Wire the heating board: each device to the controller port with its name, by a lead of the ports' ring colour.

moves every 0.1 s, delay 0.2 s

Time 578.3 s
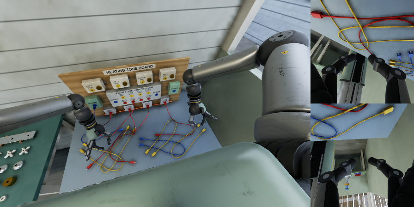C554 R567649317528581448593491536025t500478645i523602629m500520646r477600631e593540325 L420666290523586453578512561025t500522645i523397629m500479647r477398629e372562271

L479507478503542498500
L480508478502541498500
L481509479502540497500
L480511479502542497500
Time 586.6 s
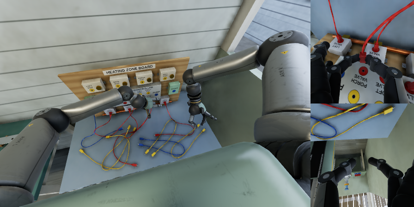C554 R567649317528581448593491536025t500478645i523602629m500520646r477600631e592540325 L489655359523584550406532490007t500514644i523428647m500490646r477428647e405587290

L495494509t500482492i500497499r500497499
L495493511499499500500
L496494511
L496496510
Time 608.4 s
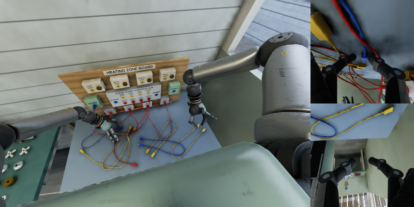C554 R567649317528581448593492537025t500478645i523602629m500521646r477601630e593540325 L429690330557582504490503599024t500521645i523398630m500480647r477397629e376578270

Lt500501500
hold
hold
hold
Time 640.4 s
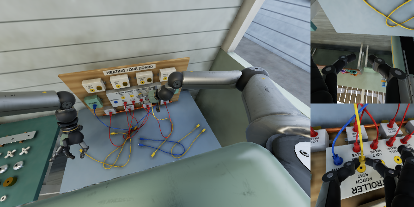C554 R491640363465579551408482465006t500487643i523578645m500511646r477581644e591568325 L398649274499581441599509511025t500522645i523398629m500479647r477399631e371541270

R499498504
R499499504
R499499505
R499499506500500501500
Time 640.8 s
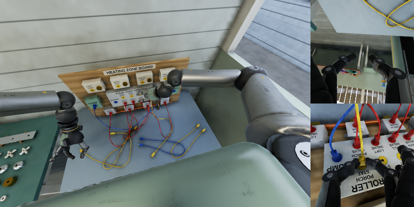C554 R490640366465579551408482465006t500487643i523578645m500511646r477581644e590568326 L398649274499581441599509511025t500522645i523398629m500479647r477399631e372541270

R499499508
R498500509t500534478m500450455r500499500
R497500511
R497500511
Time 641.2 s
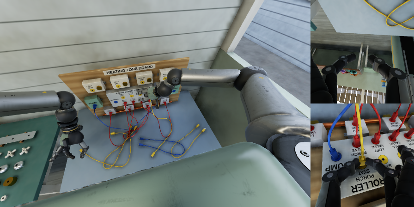C554 R490640368464579551408481465006t500488643i523578645m500511646r477581644e590568326 L398649275499581441599509512025t500522645i523398629m500479647r477399631e371541271

Rt500534477m500450456r500498501
hold
R499500507
hold
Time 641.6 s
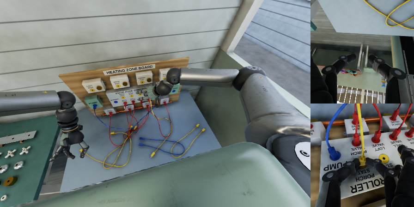C554 R489640370464579550408481465006t500488643i523578645m500512646r477579645e589568327 L398649275499581441599509512025t500522645i523398629m500479647r477399631e371541271

R499500505
R500500501e499496501
R501499499e501495501
R502499497e501500499
R502499496e501501499
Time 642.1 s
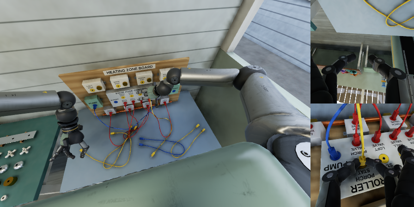C554 R490640369464578551408481465006t500488643i523578645m500512646r477578645e590567327 L398649275499581441599509511025t500522645i523398629m500479647r477399631e372541271

Re499499500
hold
hold
hold
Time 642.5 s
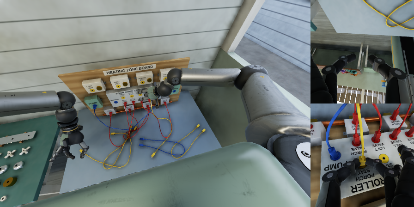C554 R490639368464578551408481465006t500488643i523578645m500512646r477578645e590567326 L398649274499581441599509511025t500522645i523398629m500479647r477399631e372541270

R501499497t500519491m500469483
R501499498t500500499m500499500
Rt500499500m500499500
Rm500500499
Rt500500499
Rt500499499i500502499m500500499r500502499
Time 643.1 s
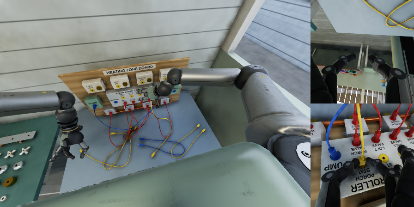C554 R490639368464578551408481465011t500485643i523578645m500514647r477578645e590567326 L398649274499581441599509512025t500522645i523398629m500479647r477399631e371541270

Rt500495500i500503499m500504499r500503499
Rt500492501i500513493m500507499r500513493
Rt500493502i500517490m500506500r500514492
R501499498t500496502i500516490m500503501r500513492
R502496491t500499501i500512491r500511492
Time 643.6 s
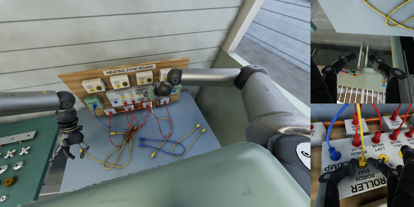C554 R490639368464578551408481465021t500480643i523586641m500519646r477586642e590567326 L398649274499581441599509511025t500522645i523398629m500479647r477399631e371541270

R504493481500499500500i500507494r500508494
R503493464500493499500i500505496
R502497449501485498500r500504496
R498507442501476496500r500503497
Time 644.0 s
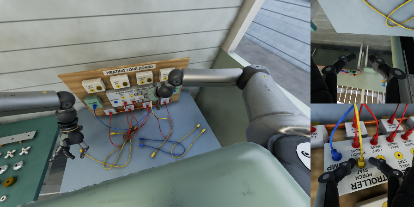C554 R491638362464578550409481463025t500478645i523600631m500521647r477598633e591566325 L398649274499581441599509511025t500522645i523398629m500479647r477399631e372541270

R494516444502469496500r500503497
R490525447502465496500e512514490
R488531452503464496500e505514494
R486536456504464497500e498518496
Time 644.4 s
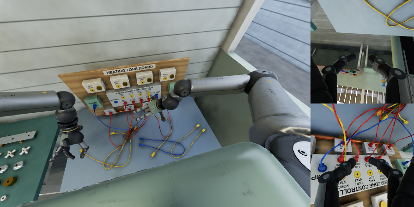C554 R489642338451580535429487431025t500478645i523603629m500521647r477602630e598569322 L398649274499581441599509512025t500522645i523398629m500479647r477399631e371541270

R485541459504464498500e492520499
R486547463504466498500
R487551468504469499500
R489555474503475499500
